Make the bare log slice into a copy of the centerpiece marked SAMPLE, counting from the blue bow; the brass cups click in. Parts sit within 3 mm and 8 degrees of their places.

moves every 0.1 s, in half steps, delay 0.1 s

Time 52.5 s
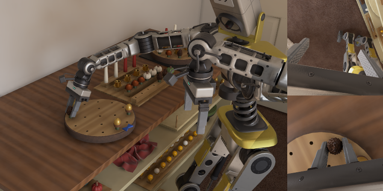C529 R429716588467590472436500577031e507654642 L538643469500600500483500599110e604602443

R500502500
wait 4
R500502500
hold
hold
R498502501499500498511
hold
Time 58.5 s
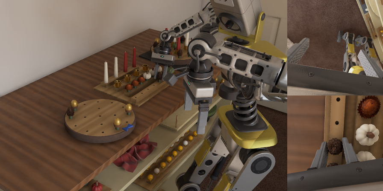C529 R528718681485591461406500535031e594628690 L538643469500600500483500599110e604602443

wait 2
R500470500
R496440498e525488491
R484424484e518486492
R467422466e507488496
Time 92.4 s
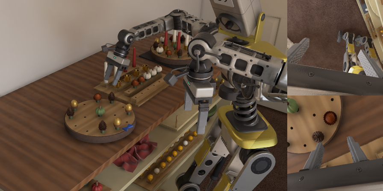C529 R472702641467591473436500577053e555638690 L538643469500600500483500599110e604602443

R576506569
R575506568
R573506564e577460502
R560506553e564472498
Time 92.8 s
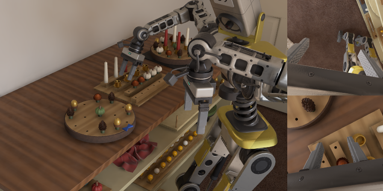C529 R487703654468591473436500577053e569630693 L538643469500600500483500599110e604602443

R543504540
R524504521
hold
hold
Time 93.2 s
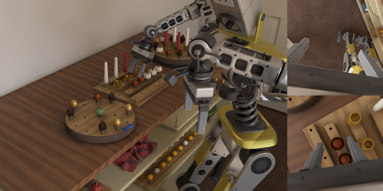C529 R497704663468591473436500577053e579625692 L538643469500600500483500599110e604602443

R498500501
R498502501
R500518500
R500536500
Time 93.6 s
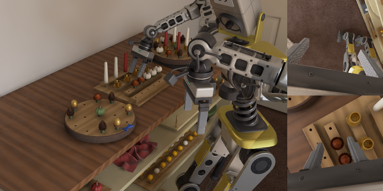C529 R496705663468591473436500577053e578625692 L538643469500600500483500599110e604602443

R500546500
R498546501
R501544502500502500500
R500536500
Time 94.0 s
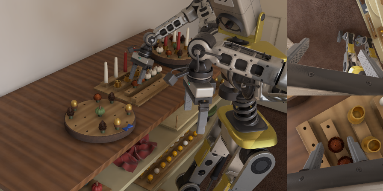C529 R496714664468591473436500577053e575627693 L538643469500600500483500599110e604602443

R500522500
R500512500
hold
hold
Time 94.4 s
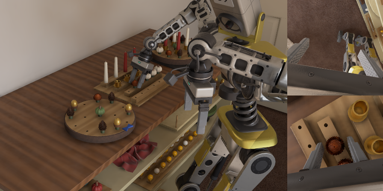C529 R496719664468591473437500577053e572628693 L538643469500600500483500599110e604602443

R500500500500500500460
R500500500500500500460
R500500500500500500460
hold
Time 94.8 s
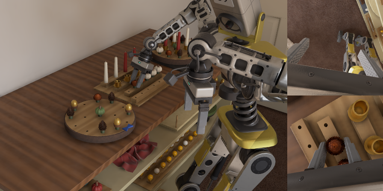C529 R496719664468591473437500577039e572628693 L538643469500600500483500599110e604602443

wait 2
R500472500
R499440498
R494420490
R488414475
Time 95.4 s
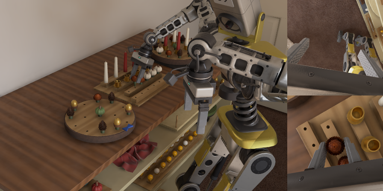C529 R496710663467591473437500577039e575626693 L538643469500600500483500599110e604602443

R474434450
R462460425
R456478410
R455484408
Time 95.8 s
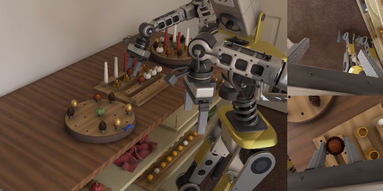C529 R490697650468591473437500577039e573627693 L538643469500600500483500599110e604602443

R455486408
R454488407
R454492407
R452494408e408540467
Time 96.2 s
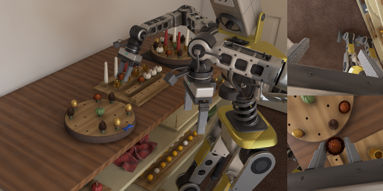C529 R480695630468591473436500577039e556637691 L538643469500600500483500599110e604602443

R453498409
R455498408
R455500408
R454498407
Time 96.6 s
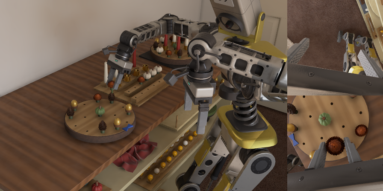C529 R469694607468591473436501577039e531647678 L538643469500600500483500599110e604602443

R454502407
R455504408
R456508410
R456516410
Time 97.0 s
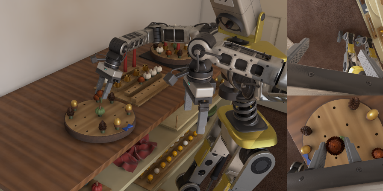C529 R459695586468591473436501577039e516652661 L538643469500600500483500599110e604602443

R456524410
R459528415
R466530432
R476530454
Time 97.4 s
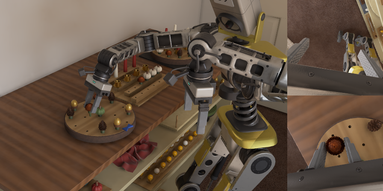C529 R452700569468591473436500577039e508655646 L538643469500600500483500599110e604602443

R487520477
hold
hold
hold
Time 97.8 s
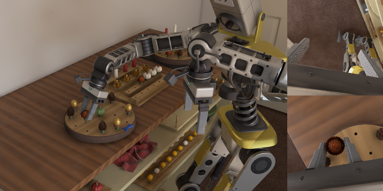C529 R449703565468591473437500577039e506657639 L538643469500600500483500599110e604602443

hold
hold
R500518500
R500534500
R501540502500498500500
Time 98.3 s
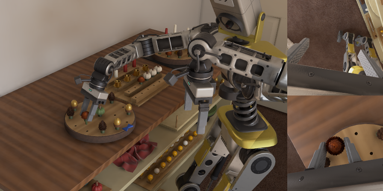C529 R449706565468591473436500577039e507657640 L538643469500600500483500599110e604602443

R501536502e503508501
R501528502
R500520500
R500520500
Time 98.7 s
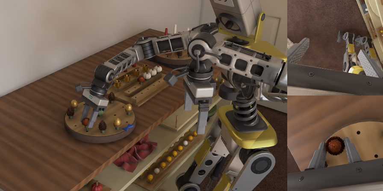C529 R449713565468591473436500577039e507660639 L538643469500600500483500599110e604602443

R500520500
R500518500
R500514500
R500508500
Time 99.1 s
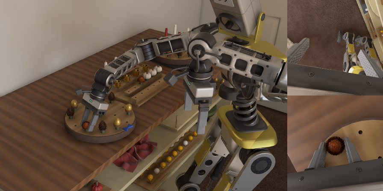C529 R449717565468591473436501577039e508661639 L538643469500600500483500599110e604602443

hold
hold
R500504500500500500511
hold
hold
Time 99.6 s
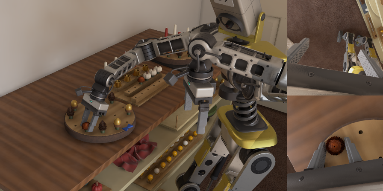C529 R449718565468591473436500577050e508662639 L538643469500600500483500599110e604602443

hold
hold
R500498500
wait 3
R500468500
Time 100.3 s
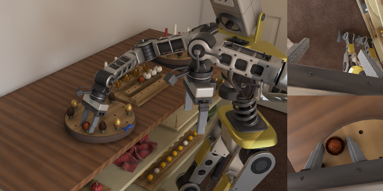C529 R449718565468591473436500577050e508662639 L538643469500600500483500599110e604602443

R503438505
R514426524500498500500
R527434551500496500503
R538460575499496498500
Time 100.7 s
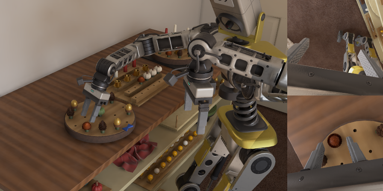C529 R451705569468591472435500576051e508657643 L538643469500600500483500599110e604602443

R547486591499494498500
R551500598502492499500
R551502598502492499500
R551502598500494500500
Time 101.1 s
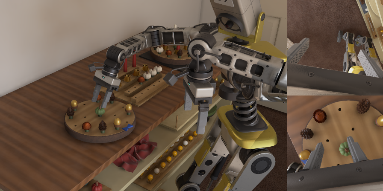C529 R461701589469591471432500573053e517654662 L538643469500600500483500599110e604602443

R551504598499494498500
R550502596499492498500
R552502595500492500500
R553500597502494499500
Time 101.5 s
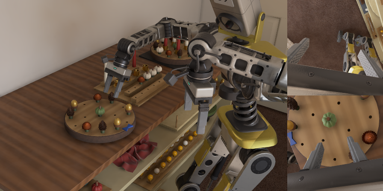C529 R472702610471590469428500569053e534649679 L538643469500600500483500599110e604602443

R551500598502494499500
R550502596499492498500
R550502596499492498500
R550502596500494500500
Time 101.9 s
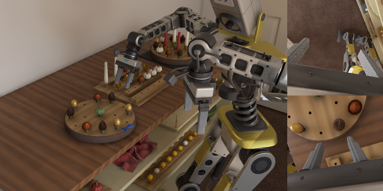C529 R483702632473591468424501565053e553639690 L538643469500600500483500599110e604602443

R550504596500494500500
R550506596500494500500e571460503
R550506596502492499500e564472500
R550506596502492499500e555472496
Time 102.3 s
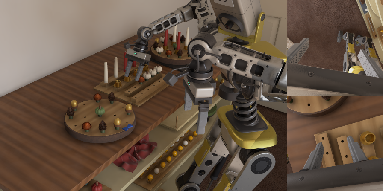C529 R494703653474590467422500562053e570628693 L538643469500600500483500599110e604602443

R548506592500494500500e550476495
R541506576500494500500
R529502555
R514502529
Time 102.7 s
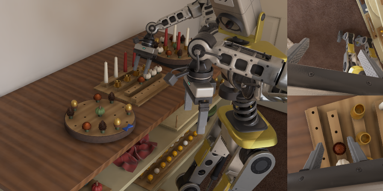C529 R503703672475590465419500559053e581623692 L538643469500600500483500599110e604602443

R505502509
hold
R500500500
R500502500
R500518500500498500500
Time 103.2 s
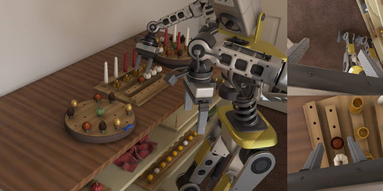C529 R504704674475591466419500558053e583623692 L538643469500600500483500599110e604602443

R498536501
R498546501
R500548500
R500542500
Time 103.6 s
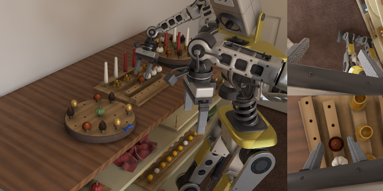C529 R504713674476591465418500557053e579625692 L538643469500600500483500599110e604602443

R500536500
R500524500
R500512500
hold
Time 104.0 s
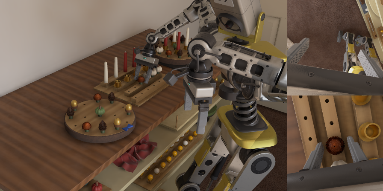C529 R504718674476591465418500558053e576627693 L538643469500600500483500599110e604602443

hold
R500500500502500499460
R500500500500500500460
R500500500500500500460
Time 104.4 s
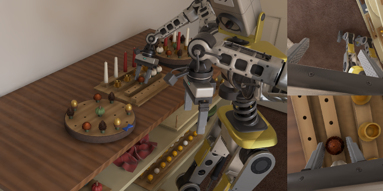C529 R504719674476591466418500558040e576627693 L538643469500600500483500599110e604602443

R500500500500500500490
R500500500500500500490
R500500500500500500490
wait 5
R500468500
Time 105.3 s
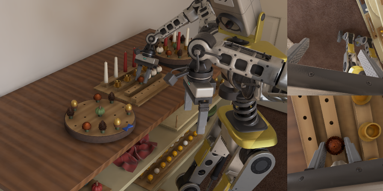C529 R504719674476591466418500558039e576627693 L538643469500600500483500599110e604602443

R499434498
R497412490
R495408475
R491432443e514492497
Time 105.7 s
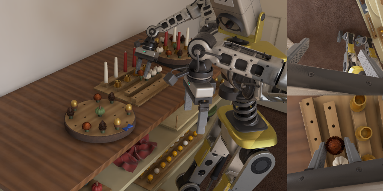C529 R504706673476591466418500558039e581623692 L538643469500600500483500599110e604602443

R485464409e494502501
R479484395e471512505
R480494392
R479498390
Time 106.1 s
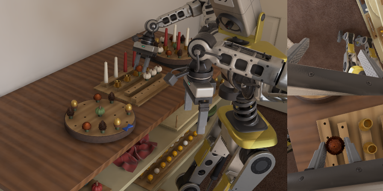C529 R501696656476591466418500558039e580623692 L538643469500600500483500599110e604602443

R481498389
R481498389
R482498391
R480498392
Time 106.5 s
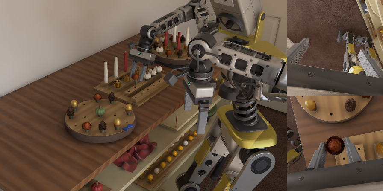C529 R497696628476591466418500557039e562633692 L538643469500600500483500599110e604602443

R480498392
R480498392
R480500392500498500500
R481508394e400552437
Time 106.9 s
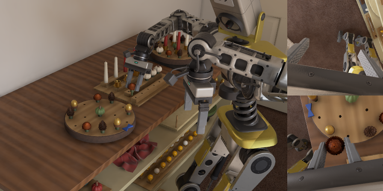C529 R493696607476591466418500557039e545644687 L538643469500600500483500599110e604602443

R481520398e411544433
R485534421e440542442
R492540449
R498528476
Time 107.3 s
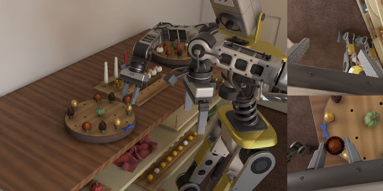C529 R489701585477591466418500557039e526656671 L538643469500600500483500599110e604602443

hold
hold
hold
R501518502
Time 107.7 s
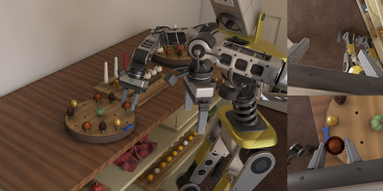C529 R489703583476591466418500557039e525657670 L538643469500600500483500599110e604602443

R499534503
R498540501
R500536500
R501528502498502501500
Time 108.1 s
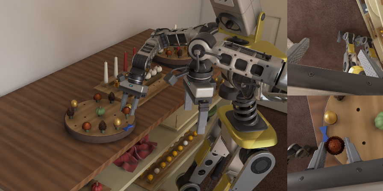C529 R489710583477591465418500557039e526659670 L538643469500600500483500599110e604602443

R500520500
R500520500500500500500
R500520500
R500518500
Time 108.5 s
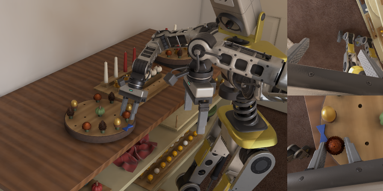C529 R489715583476591465418500557039e527662670 L538643469500600500483500599110e604602443

R500514500
hold
hold
R501502502500500500511
hold
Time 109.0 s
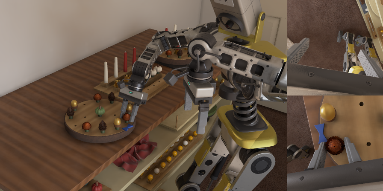C529 R489717583476591465418500557039e528663670 L538643469500600500483500599110e604602443

hold
hold
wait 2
R500472500
R500442504
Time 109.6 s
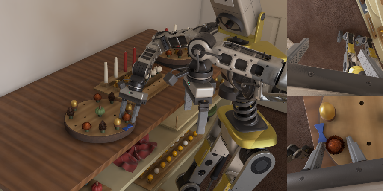C529 R489718583476591465418500557050e528663670 L538643469500600500483500599110e604602443

R506432527
R512438553
R518464577
R523488593
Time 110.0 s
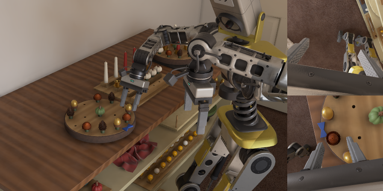C529 R490704589476590465418500557050e531655675 L538643469500600500483500599110e604602443

R525500601
R523502602
R523502602
R525500601
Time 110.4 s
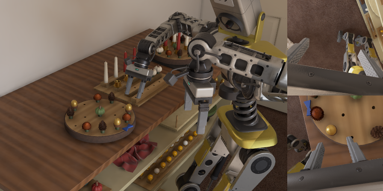C529 R495703611476590465418500557050e550643688 L538643469500600500483500599110e604602443

R525500601
R523502602502502499500e575446506
R523502602
R522502600
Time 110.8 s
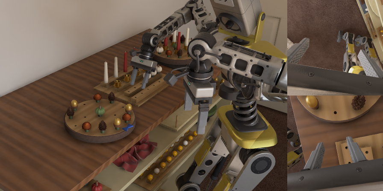C529 R500703633476591465418500558050e568628693 L538643469500600500483500599110e604602443

R525502601
R525502601
R525500601
R524500599
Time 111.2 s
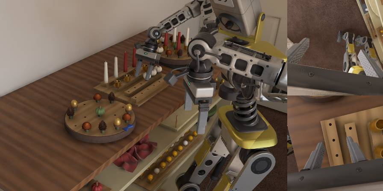C529 R506703659476591466419500558050e582619691 L538643469500600500483500599110e604602443

R524502599e529508498
R521502594500500500504e522510499
R516502573
R513502550
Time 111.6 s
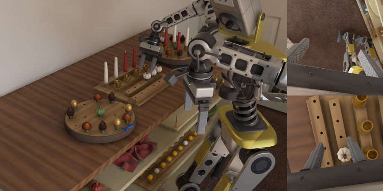C529 R510703678475590465419500558054e587620691 L538643469500600500483500599110e604602443

R505500525
R502500508
hold
hold
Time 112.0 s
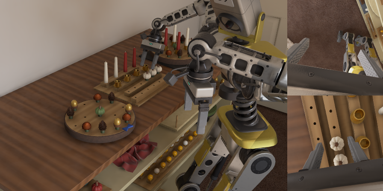C529 R511703685475590465419500558054e588620691 L538643469500600500483500599110e604602443

R500518500
R500536500
R499546498
R500548500
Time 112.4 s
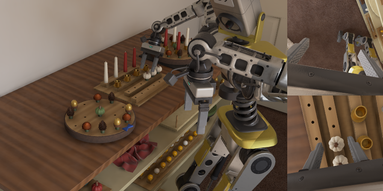C529 R511708685476591465419500558054e586621691 L538643469500600500483500599110e604602443

R500544500
R500536500
R500524500
R500512500
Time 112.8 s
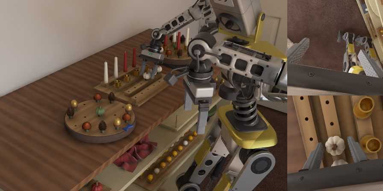C529 R511717685476591465419500558054e582624692 L538643469500600500483500599110e604602443

hold
hold
R500500500500500500460
R500500500500500500460
